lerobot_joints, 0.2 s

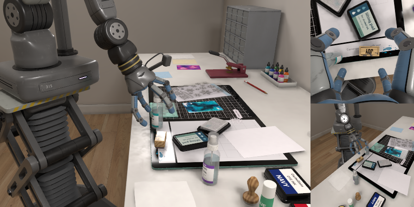R joints -9 36 122 105 16 6, 425 129 105, 38 33 -86, -8 -92 -39, 100, tips 0 -56 123, 56 0 123, 0 56 123, -56 0 123. Torso joints 218. Camera 889 -380 408, -63 67 -38, 73 68 -1
{"j1.pos": -9.3, "j2.pos": 36.0, "j3.pos": 121.9, "j4.pos": 105.5, "j5.pos": 16.2, "j6.pos": 6.1, "grip.pos": 79, "thumb_x.pos": 0.0, "thumb_y.pos": -56.5, "thumb_z.pos": 123.5, "index_x.pos": 56.2, "index_y.pos": 0.0, "index_z.pos": 123.2, "middle_x.pos": 0.0, "middle_y.pos": 56.5, "middle_z.pos": 123.2, "ring_x.pos": -56.2, "ring_y.pos": 0.0, "ring_z.pos": 123.3, "t1.pos": 218.4}

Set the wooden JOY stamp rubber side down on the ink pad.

{"j1.pos": -9.5, "j2.pos": 40.3, "j3.pos": 118.6, "j4.pos": 116.8, "j5.pos": 17.1, "j6.pos": -5.8, "grip.pos": 79, "thumb_x.pos": 0.0, "thumb_y.pos": -56.7, "thumb_z.pos": 123.5, "index_x.pos": 56.3, "index_y.pos": 0.0, "index_z.pos": 123.5, "middle_x.pos": 0.0, "middle_y.pos": 56.4, "middle_z.pos": 123.1, "ring_x.pos": -56.5, "ring_y.pos": 0.0, "ring_z.pos": 123.3, "t1.pos": 218.4}
